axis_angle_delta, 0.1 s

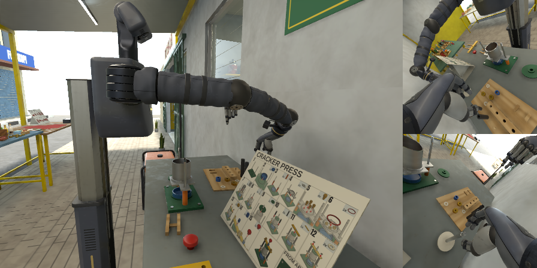R 626 -27 196, 0 0 -100, -30 95 0, 30, tips 15 24 124, 23 69 125, 6 69 125, -10 40 66, -21 39 60. L 540 251 332, 0 0 -100, 35 94 0, 16, tips 15 -25 124, 15 -69 125, 6 -44 74, -10 -40 66, -21 -39 59. Base. Camera 162 -871 466, 20 97 -17, 98 -20 1

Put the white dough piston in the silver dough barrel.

right position: 0.0 0.0 -1.8; rotation: 0.01 0.63 0.78 0.1; gripper: 3.0; thumb: 0.0 0.0 0.0; index: 0.0 0.0 0.0; middle: 0.0 0.0 0.0; ring: 0.0 0.0 0.0; little: 0.0 0.0 0.0
left position: 0.0 0.0 0.0; gripper: 1.6; thumb: 0.0 0.0 0.0; index: 0.0 0.0 0.0; middle: 0.0 0.0 0.0; ring: 0.0 0.0 0.0; little: 0.0 0.0 0.0
base: 0.0 0.0 0.0
